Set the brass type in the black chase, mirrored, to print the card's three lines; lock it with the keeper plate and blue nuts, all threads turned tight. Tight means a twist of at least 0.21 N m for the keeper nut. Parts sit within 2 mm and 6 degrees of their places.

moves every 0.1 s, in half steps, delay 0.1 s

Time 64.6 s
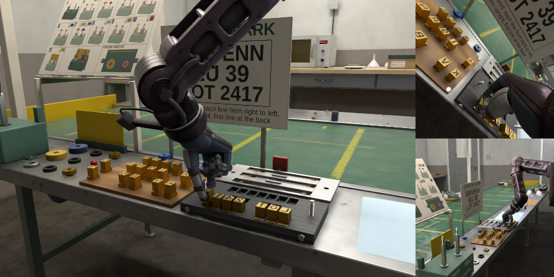C514 R498554376507599492551504586005t513527605i513551606m506537556r491535549l482534544e532464346

hold
hold
R498500500
hold
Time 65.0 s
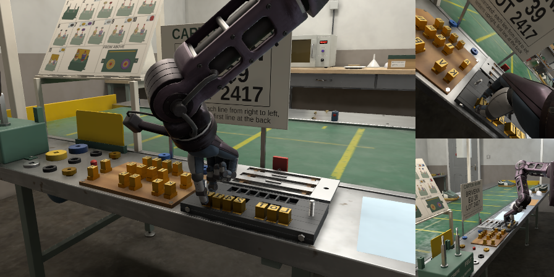C514 R498555376503600498551500586005t513527605i513551606m506537556r491535549l482534544e534466343

Rt501504499i501496499
R498498500t499500500i500499500e502506494
Rt500498500i500502500e508512486
R498496500t500496500i499504500
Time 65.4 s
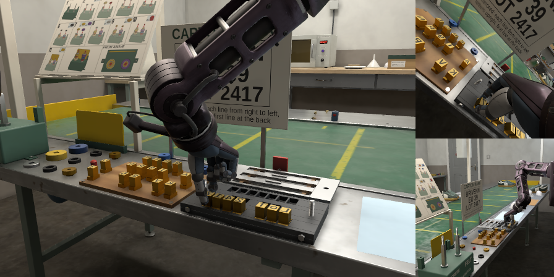C514 R498555375503600498551500586006t513525605i513552606m506537556r491535549l482534544e535467342

R498490500t500490499i499511499m500500502r500500502l500500501e508502486
R498482500t500492499i499509499m500500504r500499504l501499502e511500480
R498474500t500496499i500506499l501498503e513498474
R498468500i500501500m499500504r500500504e511488478
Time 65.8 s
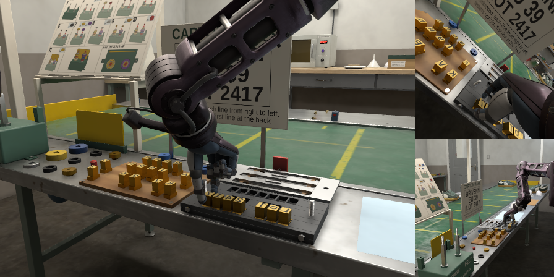C514 R498552375503600498551500586019t513517604i512561605m506537558r492534552l482534546e537467338

R490472512t500501500m499500503r500500502l500499502e500484500
R475482535i500499500r500500502e483486534
R458492561l500500501e464494563
R444496581m500500501l500500501e448490583
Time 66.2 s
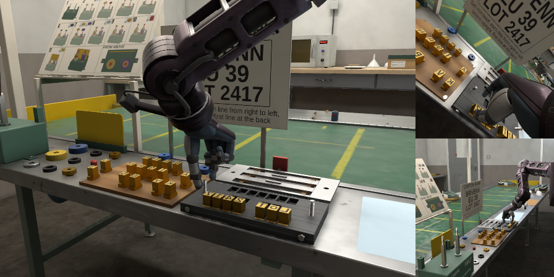C514 R495548380503600498551500586018t513518604i513561605m505536561r492534555l482532548e534465344

R436498592e438494586
R433498596500498502500e434496578
R434500594l500501501
R433500596
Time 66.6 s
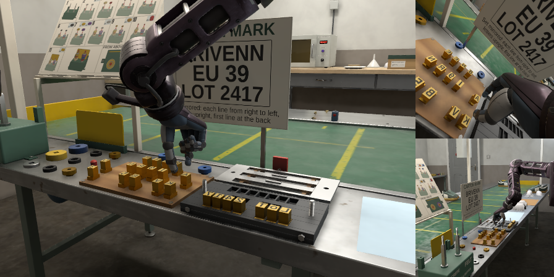C514 R483547399502600498550501586018t513518604i513561605m505536562r492534555l482532549e520464361

R434500594502500500500e439526552
R434498594e439526546
R442504585e437526542
R452512567e447524533
